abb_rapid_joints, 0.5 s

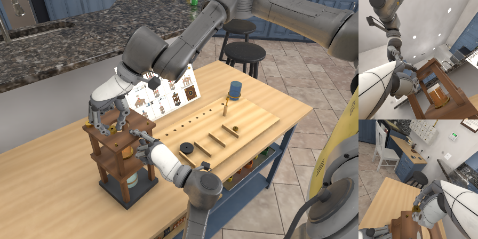R joints 94 31 -89 105 64 -47 53, 606 141 372, 0 -1 -100, 59 81 -1, 13, tips 16 37 133, 26 67 135, 6 66 134, -11 47 60. L joints 18 30 -65 105 -71 -73 98, 569 91 251, 87 6 -49, -49 -4 -87, 0, tips 27 -85 102, 31 -118 131, 5 -44 70, -11 -40 63. Torso joints 863. Base. Camera 186 463 836, 42 -64 -65, -83 -56 2
T_ROB_R: MoveAbsJ [94.3,31.3,-89.2,104.9,64.5,-46.9,52.6], vmax, fine, tool0;
T_ROB_R: g_MoveTo 13.2;
T_ROB_R: Set_thumb [16.5,37.1,132.8];
T_ROB_R: Set_index [26.1,67.0,134.5];
T_ROB_R: Set_middle [5.8,65.9,134.1];
T_ROB_R: Set_ring [-10.8,46.9,60.3];
T_ROB_L: MoveAbsJ [18.3,29.8,-64.8,105.5,-71.1,-73.2,97.7], vmax, fine, tool0;
T_ROB_L: g_MoveTo 0.0;
T_ROB_L: Set_thumb [27.2,-85.1,101.6];
T_ROB_L: Set_index [31.2,-118.3,130.7];
T_ROB_L: Set_middle [5.4,-43.5,70.0];
T_ROB_L: Set_ring [-10.8,-40.3,63.3];
Set_torso [862.6];
Set_base [0.0,0.0,0.0];

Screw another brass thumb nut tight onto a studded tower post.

T_ROB_R: MoveAbsJ [92.3,30.7,-89.7,104.4,61.6,-46.3,53.5], vmax, fine, tool0;
T_ROB_R: g_MoveTo 0.0;
T_ROB_R: Set_thumb [16.5,60.1,123.8];
T_ROB_R: Set_index [23.3,52.9,129.2];
T_ROB_R: Set_middle [5.9,55.7,129.7];
T_ROB_R: Set_ring [-10.8,46.2,60.4];
T_ROB_L: MoveAbsJ [18.2,29.8,-64.8,105.3,-70.2,-73.1,97.2], vmax, fine, tool0;
T_ROB_L: Set_thumb [27.5,-85.2,101.9];
T_ROB_L: Set_index [28.2,-97.4,136.7];
T_ROB_L: Set_middle [5.5,-43.4,68.8];
T_ROB_L: Set_ring [-10.8,-40.3,63.7];
Set_base [-0.1,0.1,0.0];
